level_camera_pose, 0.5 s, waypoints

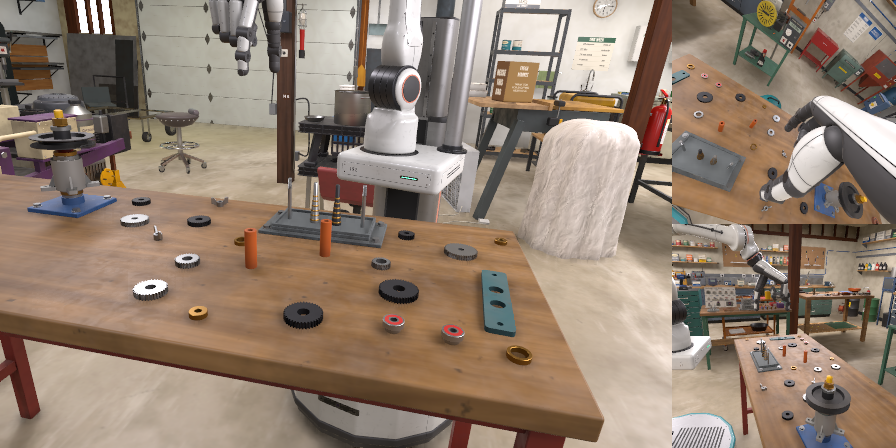R -145 11 876, 4 100 1, -28 2 -96, 80, tips 22 -4 177, 22 133 178, 9 62 106, -14 57 94, -30 55 85. Base. Camera 334, 2 35 94, 100 -5 0
R464503469504600501472502404080t500500500i500500500m500500500r500500500l500500500 B500500500

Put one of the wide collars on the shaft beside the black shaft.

R461527450510599501508501400049t499522500i499478495m500500501l501500500
